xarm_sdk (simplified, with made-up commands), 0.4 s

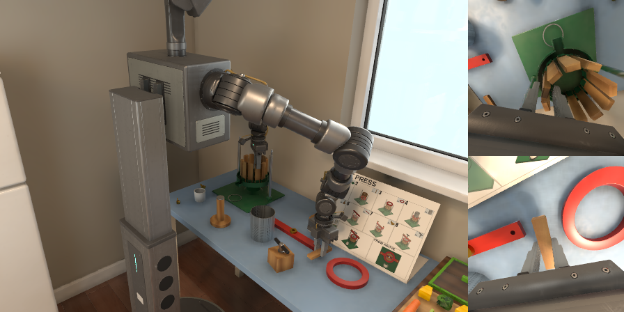R 357 -437 800, 0 0 -100, -18 -98 0, 23. L 511 48 942, 0 -1 -100, 52 85 0, 27. Base. Camera -642 -1034 1667, 62 67 -40, 74 -68 1
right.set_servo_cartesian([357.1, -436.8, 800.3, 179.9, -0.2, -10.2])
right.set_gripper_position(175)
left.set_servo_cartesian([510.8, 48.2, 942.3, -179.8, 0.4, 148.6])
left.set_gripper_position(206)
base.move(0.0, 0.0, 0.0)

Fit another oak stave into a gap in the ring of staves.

right.set_servo_cartesian([365.5, -386.7, 847.4, 185.2, -0.9, 6.4])
right.set_gripper_position(2)
left.set_servo_cartesian([509.5, 48.1, 956.6, -179.8, 0.6, 148.6])
